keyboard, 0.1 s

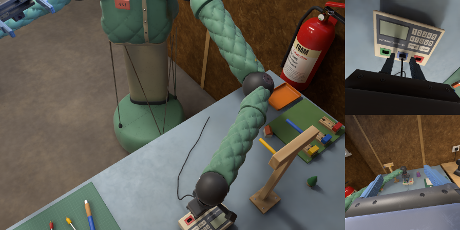R -367 461 656, 74 7 -66, -67 7 -74, 110. L 98 963 335, -5 100 7, -80 0 -59, 40. Camera 1029, 0 80 60, 100 0 0

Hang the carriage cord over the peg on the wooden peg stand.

L> r17 w1
